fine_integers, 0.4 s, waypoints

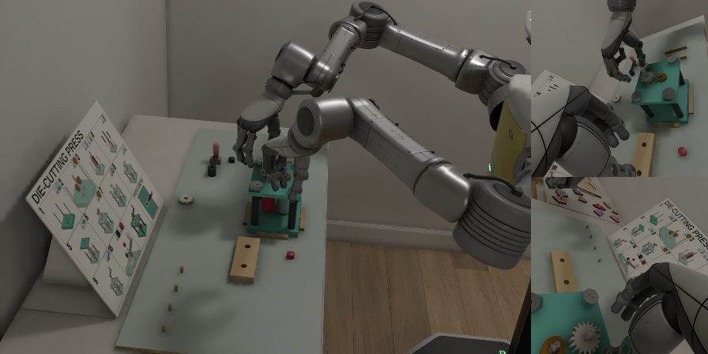R 672 9 169, -1 0 -100, 70 72 0, 42, tips 14 22 134, 26 80 135, 7 80 136, -11 44 71. L 596 238 231, 0 -1 -100, -63 78 0, 30, tips 15 -28 134, 26 -73 135, 7 -74 135, -11 -44 71. Base. Camera 562 1414 958, 6 -86 -51, -99 -10 5
67198,907,16856,-11787,-29030,-12,4193,1381,2164,13413,2588,7977,13537,675,7977,13553,-1057,4359,7107,59594,23753,23083,10520,-29568,71,2964,1474,-2751,13446,2571,-7320,13502,667,-7351,13494,-1081,-4366,7103,0,0,0

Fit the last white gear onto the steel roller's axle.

80651,-1089,9500,-9134,-30089,-31,4534,1326,2034,13409,2586,8132,13535,672,8133,13550,-1057,4359,7118,59726,23760,23011,10512,-29559,62,2966,1501,-2758,13448,2574,-7327,13500,665,-7359,13491,-1079,-4366,7113,-4,-8,-4
